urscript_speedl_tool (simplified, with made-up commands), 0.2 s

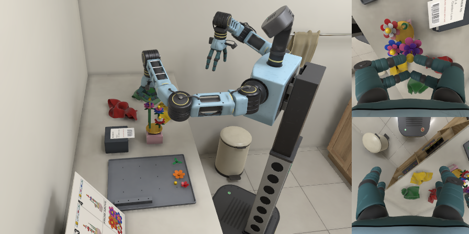R 243 666 1387, 0 100 0, -53 0 -85, 112, tips 19 -66 131, 19 66 131, -19 66 131, -19 -66 131. L -80 795 1218, 0 100 0, -99 0 11, 11, tips 19 13 109, 19 -14 109, -19 -7 109, -19 7 109. Base. Camera 1855, 3 59 81, 100 -6 0

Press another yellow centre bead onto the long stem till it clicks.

right: speedl(in_tool([0.000, 0.002, 0.000, 0.00, 0.00, 0.00]), a=5)
right: rq_move(0)
right: set_thumb([0.000, 0.000, 0.000])
right: set_index([0.000, 0.000, 0.000])
right: set_middle([0.000, 0.000, 0.000])
right: set_ring([0.000, 0.000, 0.000])
left: speedl(in_tool([0.000, 0.000, 0.000, 0.00, 0.00, 0.00]), a=5)
left: rq_move(235)
left: set_thumb([0.000, 0.000, 0.000])
left: set_index([0.000, 0.000, 0.000])
left: set_middle([0.000, 0.000, 0.000])
left: set_ring([0.000, 0.000, 0.000])
set_base([0.000, 0.000, 0.00])
